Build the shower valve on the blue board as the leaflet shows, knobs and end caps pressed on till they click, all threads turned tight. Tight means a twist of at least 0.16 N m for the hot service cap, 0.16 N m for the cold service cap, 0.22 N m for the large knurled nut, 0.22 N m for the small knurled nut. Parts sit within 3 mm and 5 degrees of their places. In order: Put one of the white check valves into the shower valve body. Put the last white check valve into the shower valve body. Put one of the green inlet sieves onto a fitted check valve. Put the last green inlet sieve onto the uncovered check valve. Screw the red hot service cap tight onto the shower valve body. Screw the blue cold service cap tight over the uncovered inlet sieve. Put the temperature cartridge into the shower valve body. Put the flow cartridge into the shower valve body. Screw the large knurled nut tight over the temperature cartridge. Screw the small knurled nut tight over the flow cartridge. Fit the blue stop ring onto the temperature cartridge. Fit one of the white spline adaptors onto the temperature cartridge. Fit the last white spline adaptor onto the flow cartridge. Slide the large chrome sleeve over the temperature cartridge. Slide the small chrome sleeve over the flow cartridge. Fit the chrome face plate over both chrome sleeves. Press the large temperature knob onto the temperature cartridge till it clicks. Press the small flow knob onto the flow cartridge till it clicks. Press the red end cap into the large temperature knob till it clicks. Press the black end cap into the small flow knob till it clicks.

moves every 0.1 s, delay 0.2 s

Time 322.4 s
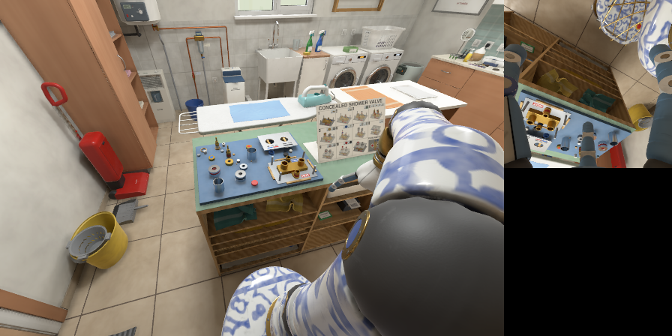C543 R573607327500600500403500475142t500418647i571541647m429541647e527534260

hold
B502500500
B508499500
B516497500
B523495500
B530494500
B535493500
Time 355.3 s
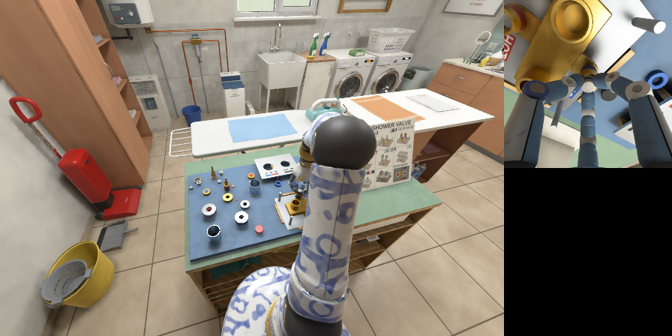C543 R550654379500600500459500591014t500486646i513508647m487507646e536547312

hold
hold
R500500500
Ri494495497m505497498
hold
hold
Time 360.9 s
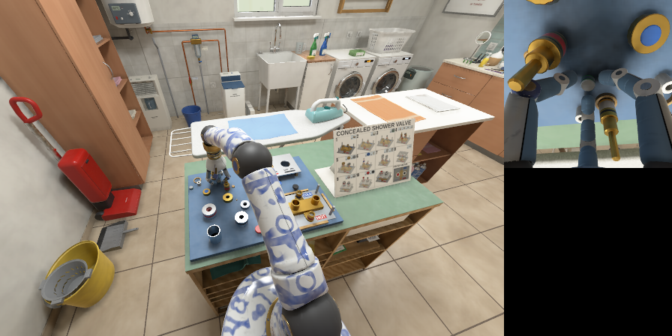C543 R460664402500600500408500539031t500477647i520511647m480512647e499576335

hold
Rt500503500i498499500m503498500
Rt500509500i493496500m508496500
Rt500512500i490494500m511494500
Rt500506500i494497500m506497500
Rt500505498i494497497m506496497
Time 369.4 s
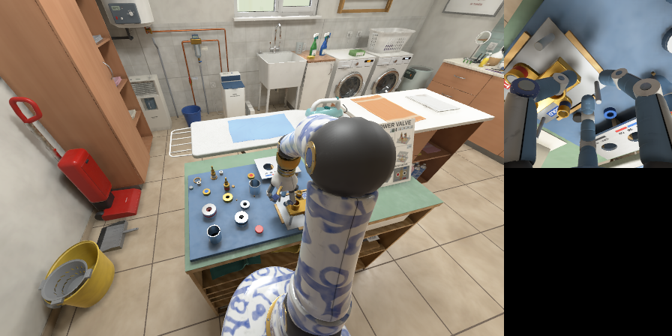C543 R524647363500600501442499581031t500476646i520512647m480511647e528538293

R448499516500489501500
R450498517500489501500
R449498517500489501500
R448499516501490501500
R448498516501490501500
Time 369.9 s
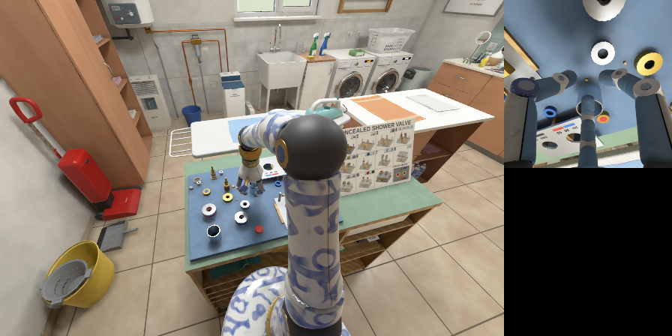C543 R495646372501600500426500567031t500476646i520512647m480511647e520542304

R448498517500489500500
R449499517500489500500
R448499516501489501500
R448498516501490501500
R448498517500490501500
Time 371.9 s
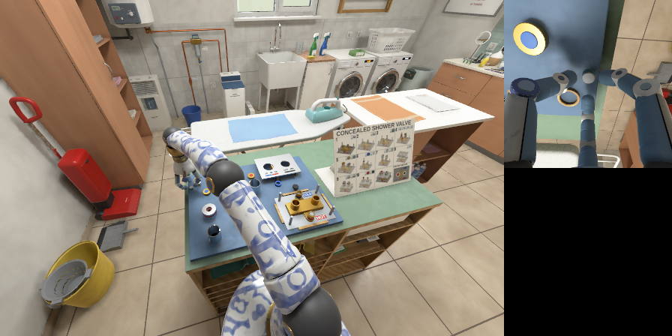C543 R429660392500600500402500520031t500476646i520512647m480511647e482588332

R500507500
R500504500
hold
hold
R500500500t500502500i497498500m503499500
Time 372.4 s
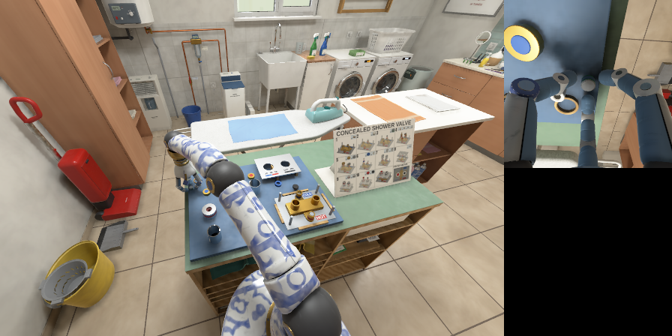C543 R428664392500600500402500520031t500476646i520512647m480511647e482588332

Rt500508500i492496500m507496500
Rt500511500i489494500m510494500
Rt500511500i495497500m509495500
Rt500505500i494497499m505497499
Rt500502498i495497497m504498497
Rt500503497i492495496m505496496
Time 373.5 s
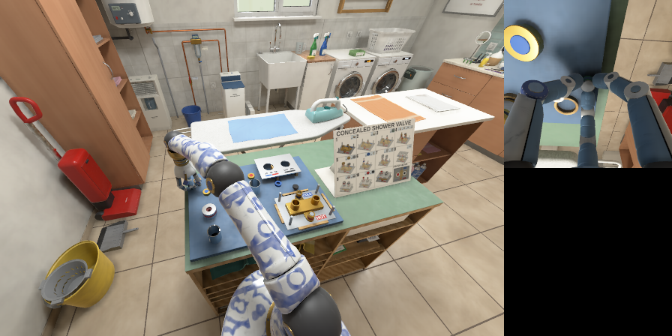C543 R428664392500600500402500520014t500485646i513508647m487507647e482589332

R507462499500505500500
R514457499500508500500
R528463497500510500500i494496497
R541474496499510499500t500504498m506497497
R548486495499509500500
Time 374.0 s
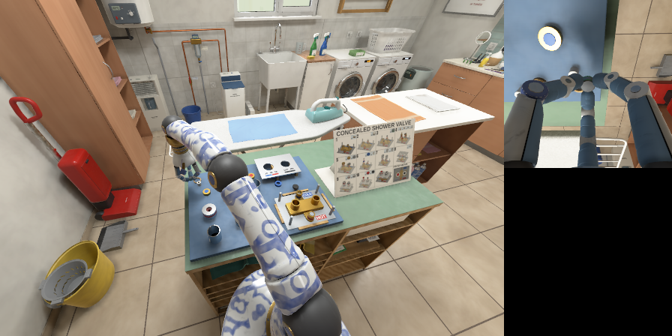C543 R433647392499600501404499530014t500485646i513508647m487507647e485581330

R550496495499509500500i493496496
R552499495500509499500
R553500495500509499500
R552500495499509500500
R552501496499510500500
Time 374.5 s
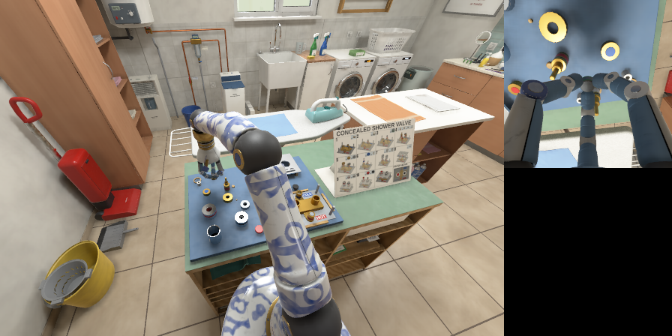C543 R460642389500600501411499546014t500484646i513507647m487507647e502560323

R551501495499510499500
R552500495499509499500
R551500495500509500500
R551501495500509500500
R552501495499509499500
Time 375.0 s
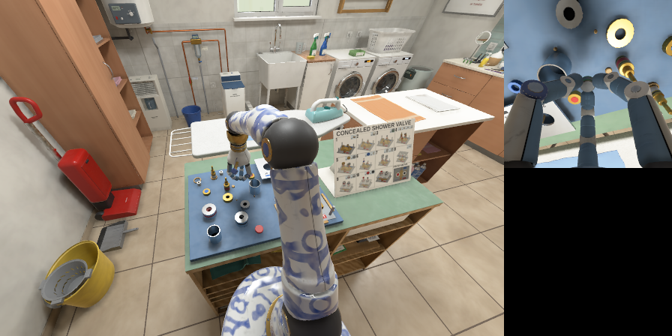C543 R489642387500600500421499562014t500484646i513507647m487507647e516550316

R551501495499510499500t500505498i494496497
R551500496500510500500
R551500495500509500500
R552501495500509499500
R551501495499509499500
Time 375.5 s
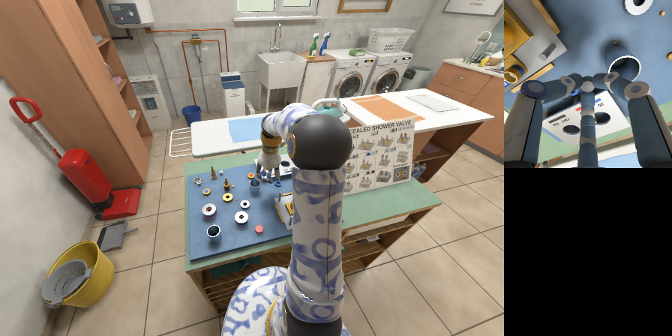C543 R518643384499600501434499575014t500485646i513507647m487507647e526545311

R550501495499509500500
R548503496500509500500
R538507497500507499500
R526509498500505499500
R513506498500503499500
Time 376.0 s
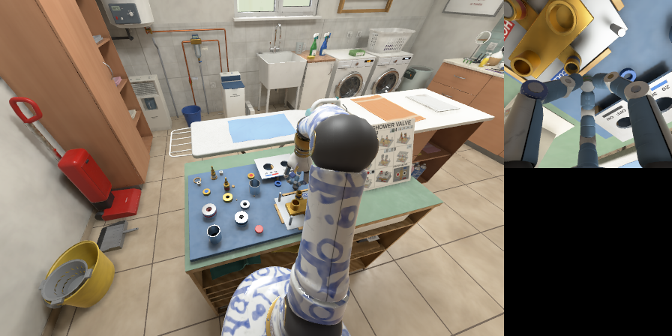C543 R546644382499600500448500585014t500485646i513507647m487507647e534545309

hold
hold
hold
R498507498
R496513496499500501500
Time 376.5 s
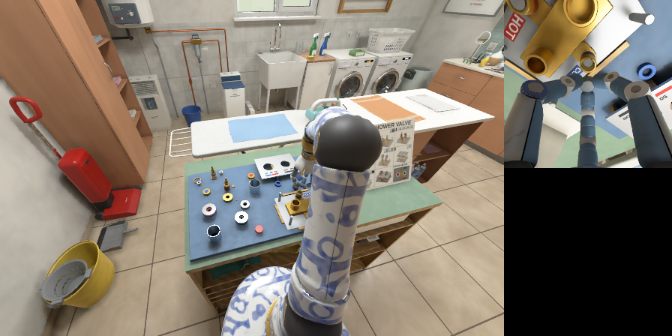C543 R551646381500600500451500587014t500485646i513507647m487507647e536545310

R496513496
R498511498
R499508499
R500505500
R500503500i495495497m505497498
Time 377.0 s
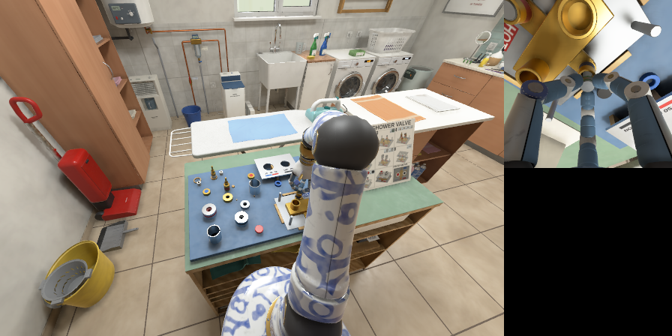C543 R549652379500600499451501587014t500485646i513507647m487507647e536546312

hold
hold
hold
R501500499
R501501499
R500503499
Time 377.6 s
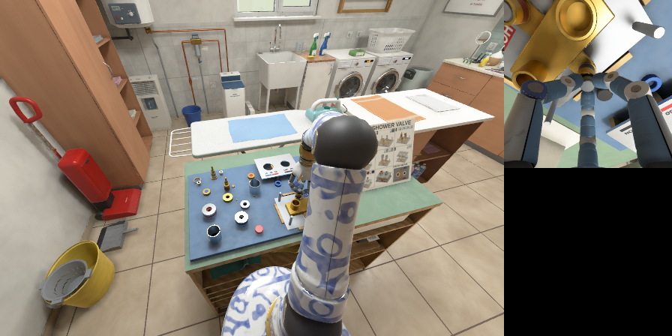C543 R549653380500600499451500587014t500484646i513507647m487507647e536547312

R500504499
R500503500
R500503500
hold
hold
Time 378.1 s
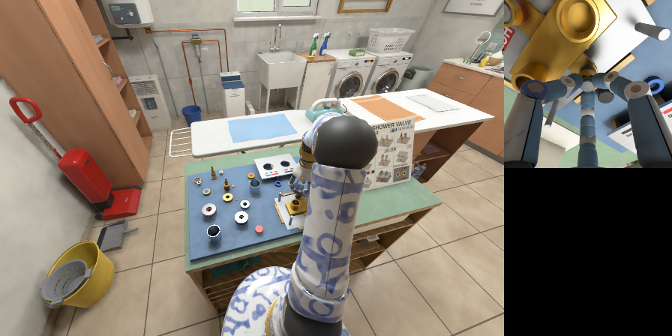C543 R550655379500600499451500587014t500484646i513507647m487507647e536547313

R500500500
hold
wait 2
Rt500504498i495497498m504498498
Rt500502499i498499499m502499499
Rt500499500i501500500m499500500
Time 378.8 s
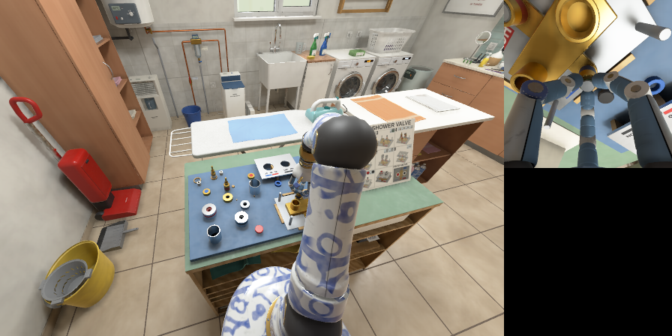C543 R550655379500600499451500587014t500484646i513507647m487507647e536547313

Rt500499500i501500500m499501500
Rt500498500i501501500m498501500
Rt500498500i502501500m498501500
Rt500496500i504502500m496502500
Rt500497500i504502500m496503500
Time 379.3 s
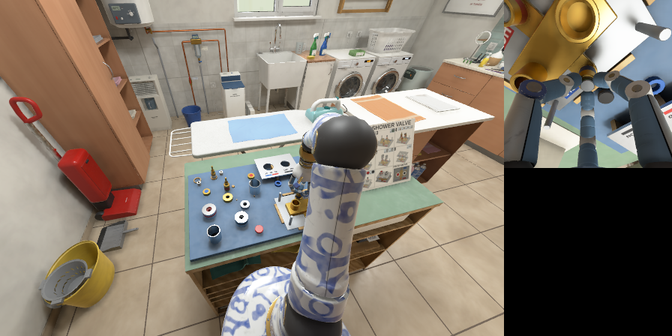C543 R550655379500600499451500587017t500482647i515508647m486507647e536547313

hold
Ri501501499
hold
hold
Ri500501500
hold
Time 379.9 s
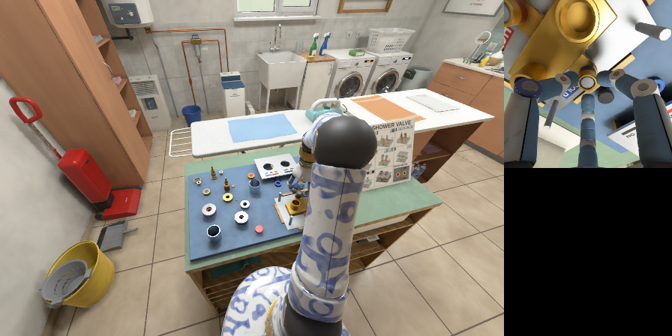C543 R550655379500600499451500587026t500479647i518510646m482510647e536547313

hold
R496494502500494500500t500495500i504503500m496502500
R491489505500486500500t500490500i509505500m491505500
R481490511500474500500
R472494517500463500500t500494500
R466498521500457500500
R464500522500455501500
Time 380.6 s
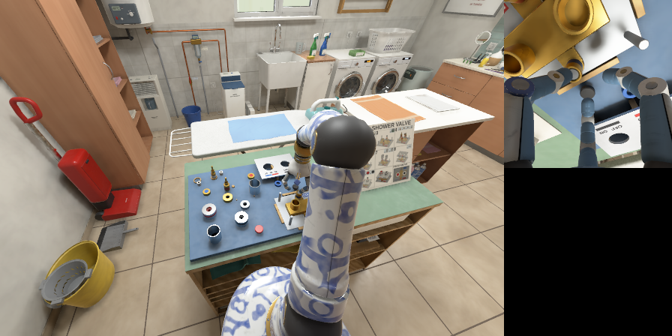C543 R543651383500600499427500569044t500470647i525515646m474515647e536547313

R463500522500454501500
R464500522501455501500
R464501522501455500500
R464501522501454500500
R463501522500454501500
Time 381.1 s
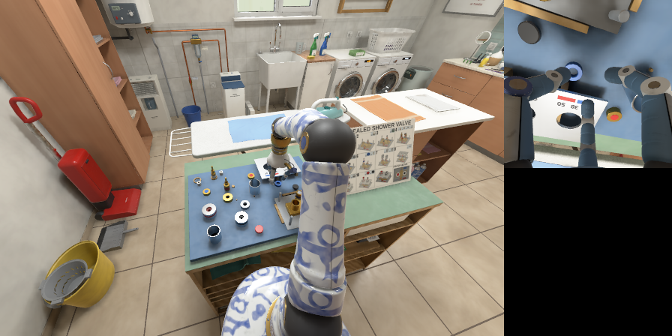C543 R523651395500600499401500488047t500468647i527515646m473515647e534553321

R464502522500454501500
R465505522501454500500
R467509520501457500500
R475514514501464501500
R486516508501473501500
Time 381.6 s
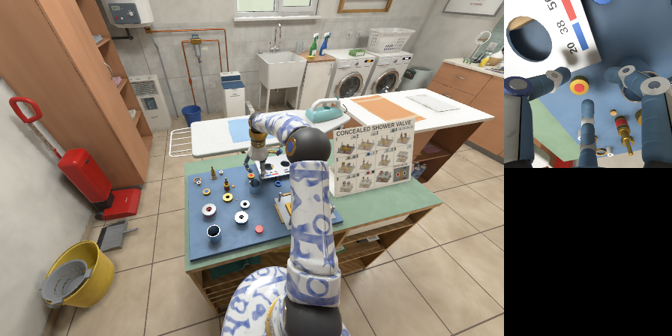C543 R503653407500600499447500415047t500468647i527515646m473515647e530565333

R494510504501485500500
hold
hold
hold
hold
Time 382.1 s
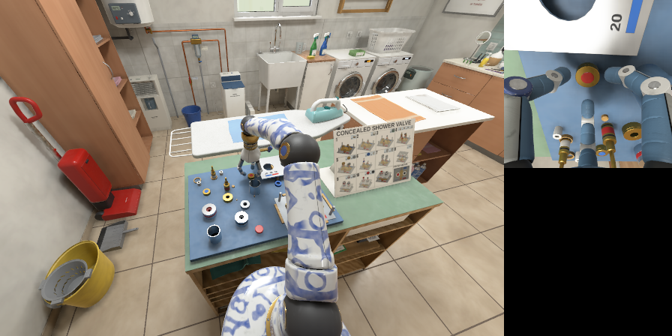C543 R497658410500600500478500402047t500468647i527515646m473515647e528572338

hold
R501505500
R501510501
R501512501
R500510500
R500507499
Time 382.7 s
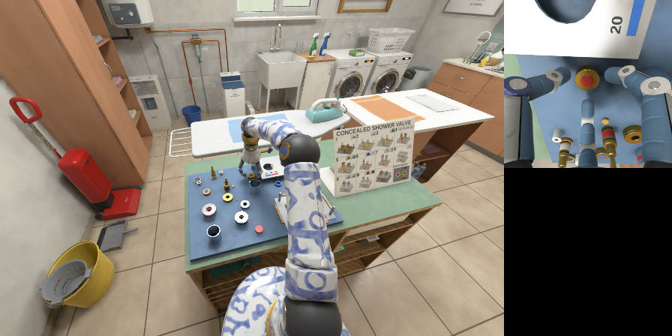C543 R498660411500600500478500403047t500468647i527515646m473515647e528573339

R500505500
hold
hold
Rt500503500i498499500m503499500
Rt500509500i493496500m508496500
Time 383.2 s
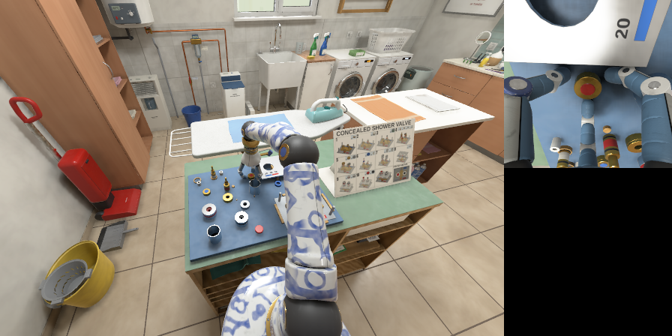C543 R498664411500600500477500403047t500468647i527515646m473515647e528574340

Rt500512500i490494500m511494500
Rt500506500i495497500m505497500
Rt500503498i496498498m505497497
Rt500506497i492496496m509495495
Rt500506497i493496496m508495496
hold
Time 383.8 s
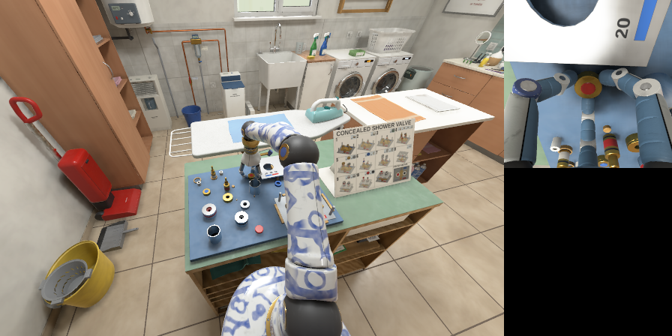C543 R498664411500600500477500403031t500477647i521512647m479512647e528574340

hold
R501487499500501500500
R502474498500503500500
R509465491500505500500
R517463483499506500500
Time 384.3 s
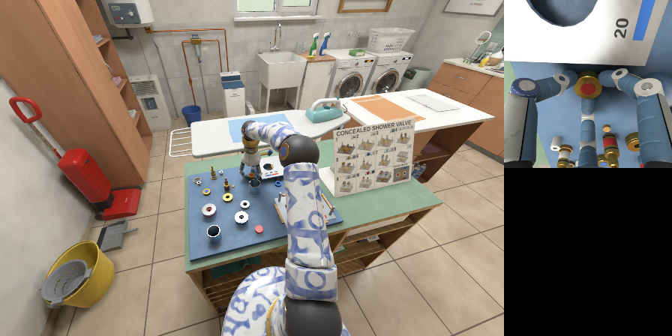C543 R498662410500600500477500403030t500477646i520511646m480511646e528573339

R525470473499507500500
R531483467499508500500t500507497i492495497m509495496
R535492463499508500500t500508497i491494496m510494496
R537496462499508500500i490494496
R536498462499508500500
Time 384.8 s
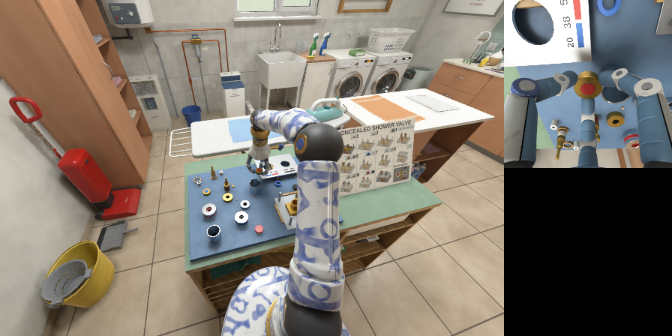C543 R509646400500600500465500406029t500478646i520511645m480511646e534558326

R536499462499507500500
R537499461499507500500m510493495
R536499462499508500500
R535499463499508500500
R536499462499508500500
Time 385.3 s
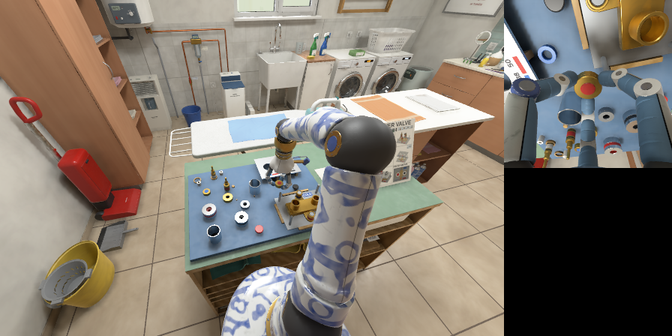C543 R531645377500600501450500413029t500478646i520511646m480511646e541543303

R536500462499508500500
R534502464499507500500
R526505472499505500500
R518507481499504499500
R509505491499503499500
